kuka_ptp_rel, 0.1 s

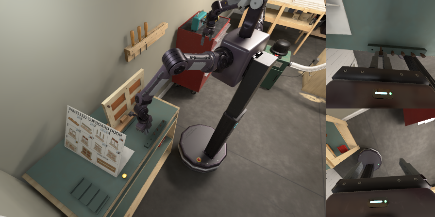R joints -32 132 34 117 -67 28 147, 430 -276 330, 0 0 -100, 0 -100 0, 110. L joints -23 116 -46 92 -27 25 -68, 201 621 106, -16 -4 -99, 25 -97 0, 11. Torso joints 856. Base. Camera -257 997 1050, 43 -48 -76, -71 -70 5

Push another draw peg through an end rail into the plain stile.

L: PTP_REL {A1 2.99, A2 0.55, A3 -3.45, A4 0.76, A5 4.10, A6 -1.42, A7 0.47}
L: GRIP(0.3)
